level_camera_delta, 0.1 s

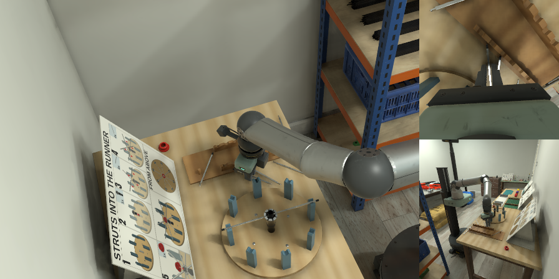R -31 1298 874, -8 100 4, 46 0 89, 11. Base. Camera 1313, -9 79 61, 99 11 0

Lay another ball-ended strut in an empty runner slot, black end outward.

R500500500500500500489 B500500500
